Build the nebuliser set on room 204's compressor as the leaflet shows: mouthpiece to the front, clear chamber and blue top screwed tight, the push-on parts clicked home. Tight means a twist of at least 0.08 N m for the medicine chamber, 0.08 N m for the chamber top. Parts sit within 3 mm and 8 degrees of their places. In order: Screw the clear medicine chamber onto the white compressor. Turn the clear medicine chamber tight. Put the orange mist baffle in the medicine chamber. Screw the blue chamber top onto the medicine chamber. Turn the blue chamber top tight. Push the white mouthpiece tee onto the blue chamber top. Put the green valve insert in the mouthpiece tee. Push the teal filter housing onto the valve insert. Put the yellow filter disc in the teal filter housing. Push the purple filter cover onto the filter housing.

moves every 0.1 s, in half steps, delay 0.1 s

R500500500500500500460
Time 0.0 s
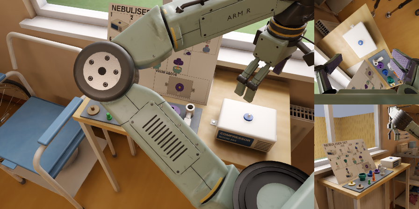C550 R561599347500600500421500439120e478563320

R493504502500500500460
R480508502500498500460
R456520505500492500460
R432532508500484500460
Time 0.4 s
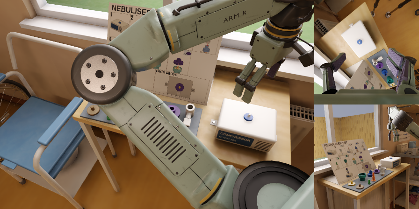C550 R557601348500600500422500437097e475565318

R414540513500476500460
R403544514500470500468
R397548514500466500500
R400548512499468502500
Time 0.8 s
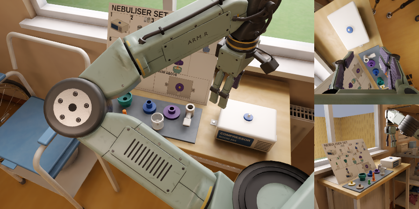C550 R538610350501600500436501423061e463574305

R399548514499468502500e462516415
R399546514499468502500e472498409
R397546514501466503500e477508419
R402546513502468501500e478528436
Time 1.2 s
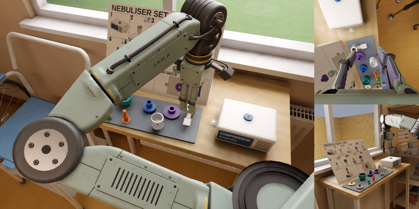C550 R517620353500600500456500410056e457578289

R405548514502470501500e481534448
R417548512500472500500e486528458
R434548511499480502500
R451546508501490503500
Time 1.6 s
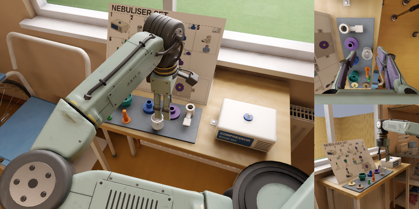C550 R499630356501600499474500403056e453584279

R474538504501496503500
R489528501
R500516500
hold
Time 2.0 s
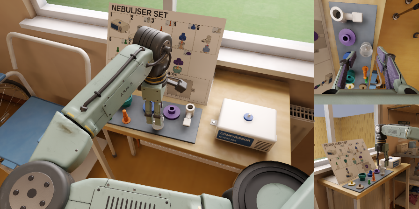C550 R496636356500600500476500403056e452587278

hold
hold
hold
R499508502
R499518504
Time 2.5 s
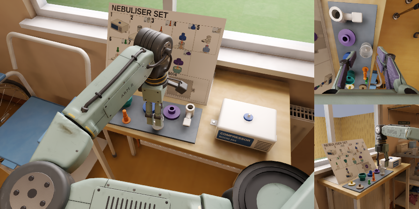C550 R496637356500600500476500403056e452588278

R499528504
R499532502
R500532500
R500526500
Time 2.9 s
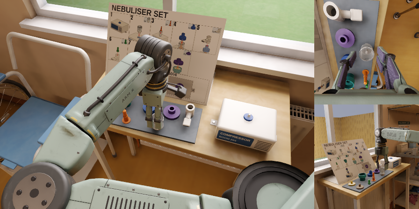C550 R496643357500600500476500403056e452591278

R501516498
R500510500
hold
hold
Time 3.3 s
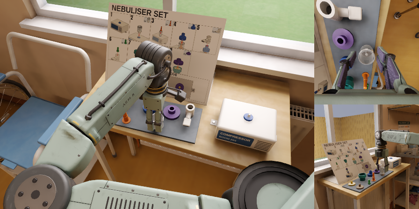C550 R496646357500600500476500403056e451593278

R500500500500500500460
R500500500500500500460
R500500500500500500460
R500500500500500500460
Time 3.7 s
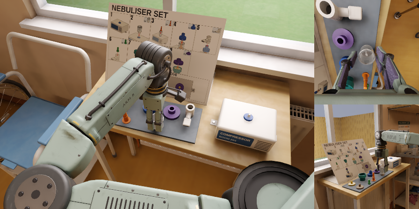C550 R496646357500600500476500403044e451593278

R501500498500500500460
R500500500500500500490
R500500500500500500490
R500500500500500500490
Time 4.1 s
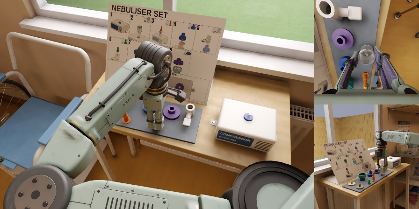C550 R496645357500600500476500403038e451593278

hold
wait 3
R502488501
R504474499e504480501
R519452500e506468508
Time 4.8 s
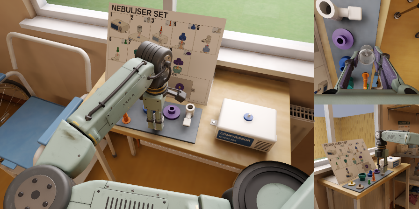C550 R496644357500600500476500403038e452591278

R538438499500498500500e509462519
R566436498500494500500e514456536
R585446495498490499500e517454545
R598458495498488499500e521454553
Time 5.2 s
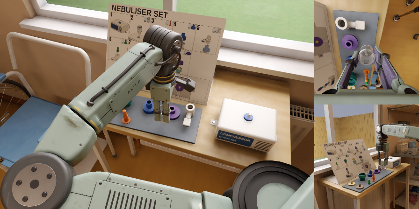C550 R506632356499600500479500402038e454582285

R602466496501486498500e526454556
R604470497501486498500e530454558
R606470496501488498500e537452562
R602470496499488497500e540458565
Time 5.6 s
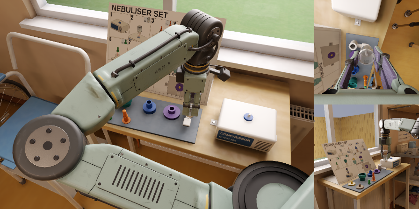C550 R527625355499600500488500401038e461572297

R604470495501488498500e540480580
R602470496501486498500e546484581
R600472496501488498500
R594474496499488497500e556468562
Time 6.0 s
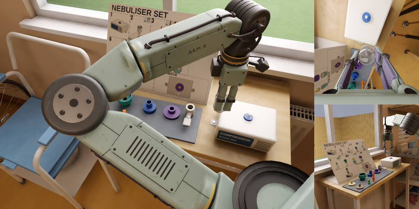C550 R548619354500600500497500400038e471566312

R583478497500490500500e550490566
R568488498e543500557
R552500500501498498500
R532508499501498498500
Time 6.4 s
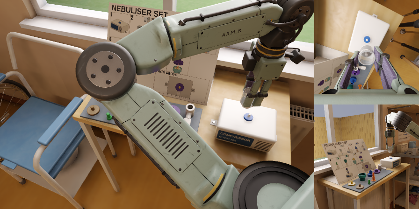C550 R564615353499600500503500400038e480564323

R513512500
R502510501
hold
hold
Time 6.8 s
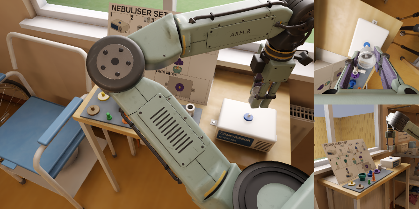C550 R567617353500600500504500400038e481564325

hold
hold
R501506498497500501500
R501516498
R501528498
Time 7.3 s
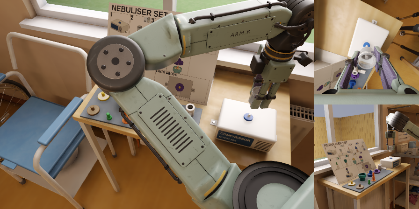C550 R567618353499600499504499400038e482564325

R500538500
R500538500
R500532500
R500526500
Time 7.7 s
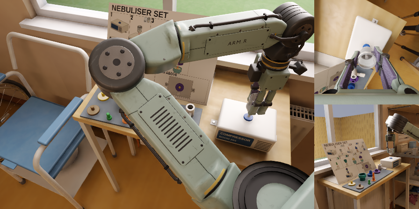C550 R567625353499600499504499400038e481567326

R500524500
R500520500
R500514500
R500508500
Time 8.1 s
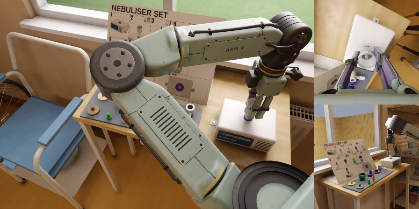C550 R567630353499600499504499400038e481569327

hold
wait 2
R500502500
R500504500
R500506500
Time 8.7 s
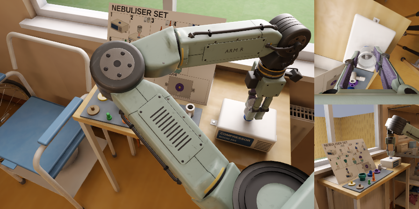C550 R567631353499600499504499400038e481569327

R501504498500504500500
R501504498500526500500
R501504498500552500500
R501504498500584500500
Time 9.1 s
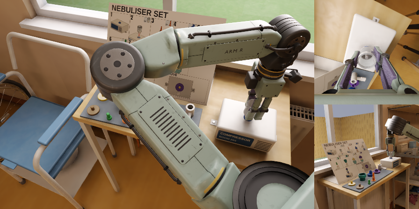C550 R567631353499600499492499400038e480572329

R501504498500604500500e497546522
R501504498500614500500
R501504498500616500500
R501504498500618500500e502550520
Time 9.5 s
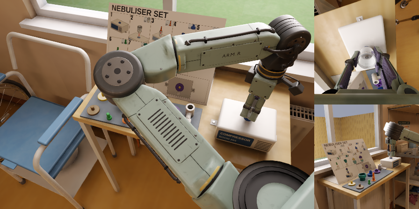C550 R567631353499600500436499423038e480579332

R501504498500620500500e502520507
R501504498500618500500e501510503
R501504498500616500500e500504500
R501504498499618502500e497506501
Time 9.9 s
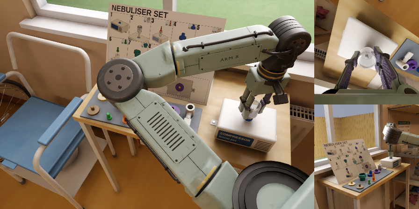C550 R567631353499600501400499507038e480585334

R503504499499618502500e499504502
R503504499500618500500e500504500
R503504499500616500500e499510502
R503504499500618500500e500502500
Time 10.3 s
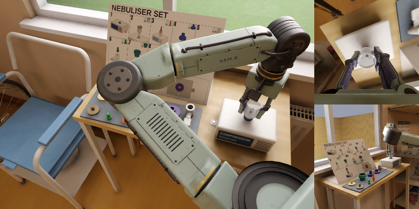C550 R567631353500600501437499578038e479586334

R503504499500620500500e499506502
R503504499500618500500e498500499
R503504499500618500500e499508502
R503504499500618500500e500502500
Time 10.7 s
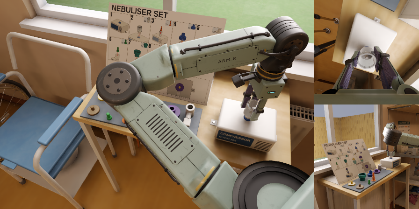C550 R567631353501600501516499599038e479587334

R503504499500618500500e501512504
R503504499500618500500e500498500
R503504499500620500500e501510504
R501504498500618500500e502500501
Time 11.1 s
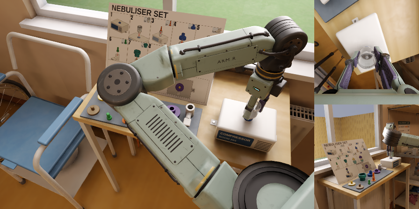C550 R567631353501600500583499556038e479587334

R501504498500618500500e500500500
R501504498500620500500e501488496
R501504498500618500500e502498501
R501504498498620499500e502496501
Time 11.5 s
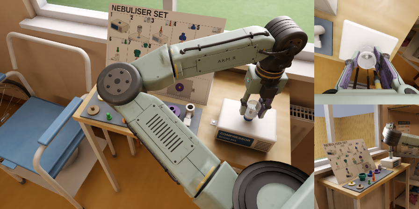C550 R567632353501600500597499476038e479587334

R501504498499612502500e504510508
R501504498499598502500
R501504498497576501515e506530514
R501504498498544499500
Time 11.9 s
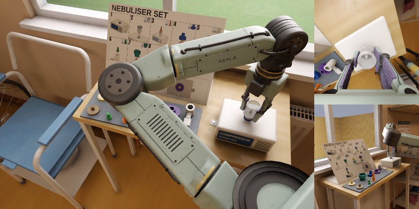C550 R567632353500600499556499417038e480590336

hold
hold
hold
hold
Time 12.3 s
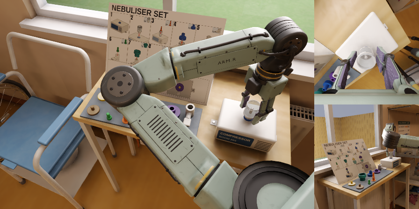C550 R567632353500600498545499411053e480591336

R500496500500474500500
R500494500500444500500e497470489
R500490500500412500500
R501488498500392500500e496446478
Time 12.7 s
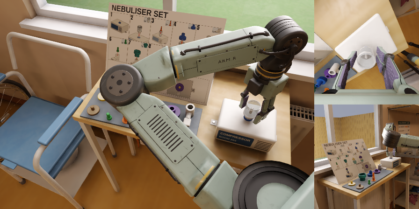C550 R567631353500600498567499426053e480586334

R501486498500382500500e498440474
R500488500500378500500e499436470
R500490500500376500500e499454477
R500492500500378500500e500476487
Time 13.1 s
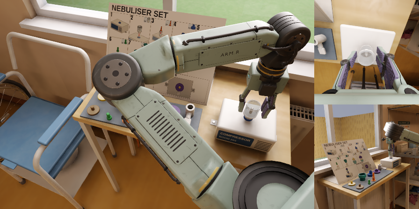C550 R567629353501600499600499500053e479575329

R500496500500376500500e498502499
R500498500500378500500e498500499
R502500501500376500500e500500500
R500500500500378500500e499504502
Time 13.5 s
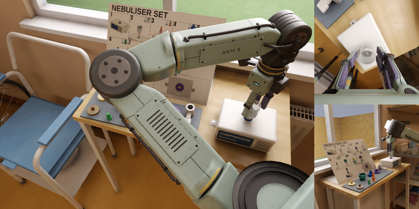C550 R567628353501600500564499577053e479574329

R500500500500378500500e500500500
R500500500500380500500e502498501
R500500500500378500500e502496501
R500500500500380500500e502496501
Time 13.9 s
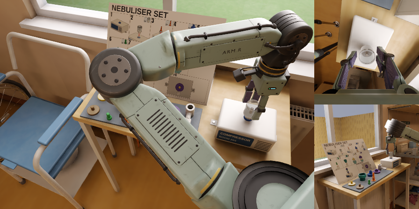C550 R567628353500600501482499598053e479574329

R500500500500378500500e503504505
R500500500500382500500e504498501
R502500501500400500500e501504504
R500500500500426500481
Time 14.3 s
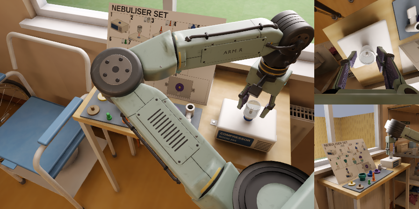C550 R567628353499600501414499552053e480573329

R500500500500458500500e500500500
R500500500500482500500
hold
hold
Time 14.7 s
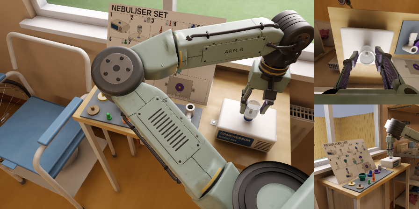C550 R567628353499600501404499527039e480573329

hold
R500500500500506500500
R500500500500528500495
R502500501500556500500
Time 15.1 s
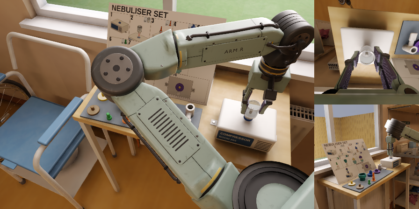C550 R567628353499600501404499528038e480573329

R502502501500588500500
R502502501500610500500e499552523
R502502501500618500500e498536514
R502502501501622498500e497518503
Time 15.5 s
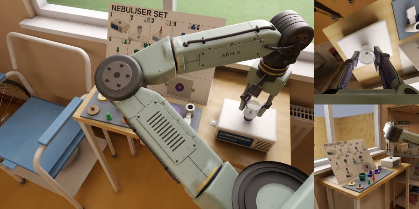C550 R567628353500600501441499581038e480583334

R502502501501626498500e497502497
R503502499500626500500e497508501
R503502499500622500500e498502499
R503502499498624499500e500502500
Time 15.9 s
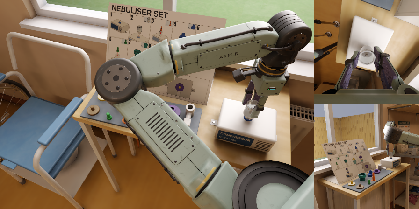C550 R567628353501600501524499597038e479584334

R503502499498626499500e501496498
R503502499498622499500e501510504
R503502497498624499500e505506506
R503502497500622500500e504496501
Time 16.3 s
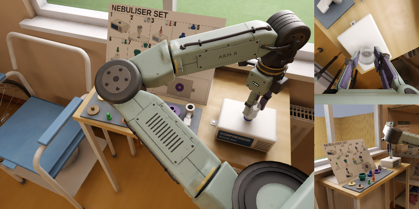C550 R567628353501600500590499544038e479585334

R503502497500622500500e503500503
R503502497497624501500e503496503
R501502496497626501500e506508508
R501502496499622502500e508526515
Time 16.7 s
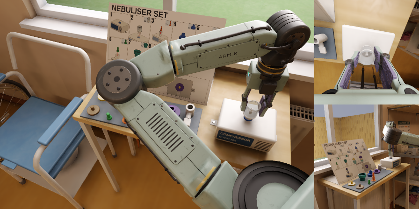C550 R567628353501600499592499460038e480585334

R501500496500602500500
R501500496500580500500e506532514
R503500499498546499500
hold
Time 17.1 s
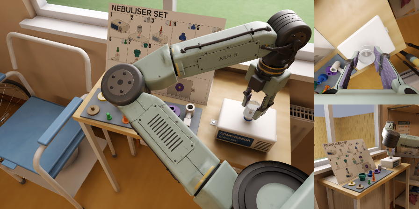C550 R567628353500600499549500413039e481591337

hold
R501500498500502500500
R501500498500502500514
hold
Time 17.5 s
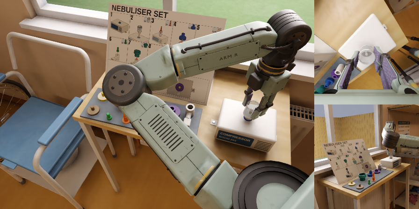C550 R567628353500600499546499411038e481591337

hold
hold
hold
hold
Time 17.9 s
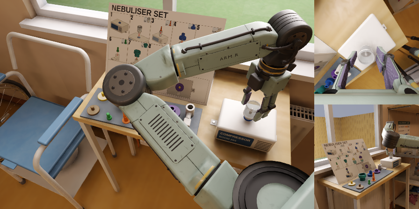C550 R567628353500600499545499411053e481591337

R500498500
R500488500
R500474500500500500477e503478497
R500452500e500446485
R494440500500498500500e497434476
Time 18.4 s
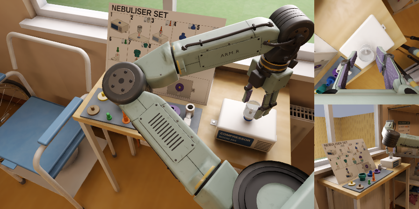C550 R567623353500600499545499411047e482586336

R470446503500488500500e482454465
R441466507500474500500e462484454
R413490510500446500500e441498433
R400508511500422500500e433496414
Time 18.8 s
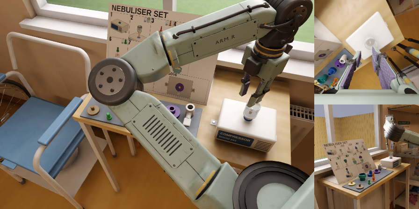C550 R556615354500600499562499421030e474580327

R394520511499408502500e432496403
R389520511499404502500e443494402
R394522511501406503500e450498405
R394522511501406503500e460496408
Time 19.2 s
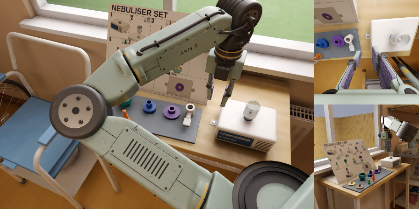C550 R534619357500600499597499477030e462580307

R394522511501406503500e469494413
R393520513502406501500e477494419
R393522513500406500500e482494425
R394522511499408502500e487492433
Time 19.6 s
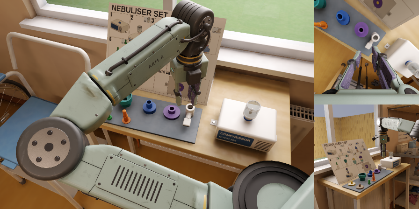C550 R512624359501600499590500544030e456579289

R394522511499408502500e493492443
R396520511501408503500e493500450
R394520511501408503500e493510462
R396522511501408503500e494508467
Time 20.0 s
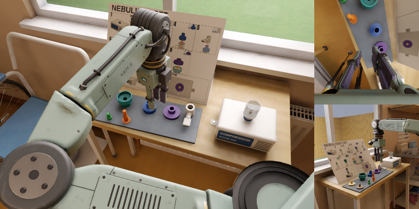C550 R490628361500600499544500590030e455579279

R402522511502416501500e498500474
R413520510502428501500e500498481
R432522508499452502500e499504491
R452524506499474502500e497508495
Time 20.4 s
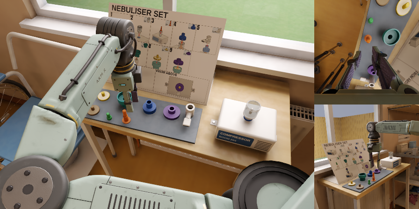C550 R472633363501600500495500600030e454580275

R474522504
R489518501502498501500
R500510500
hold
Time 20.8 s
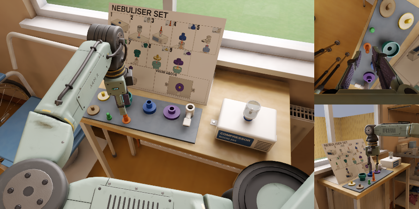C550 R468637364500600500490500600030e454582275

hold
hold
hold
R499508504499500502500
R498518506
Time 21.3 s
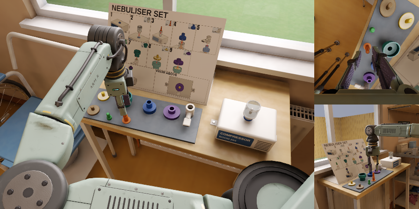C550 R468637364500600500490500600030e454582275

R499526504
R500528500
R502522501
R500512500
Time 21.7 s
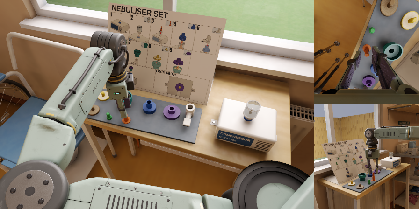C550 R468642364500600500490500600030e453584275

hold
hold
R500500500498500499470
hold
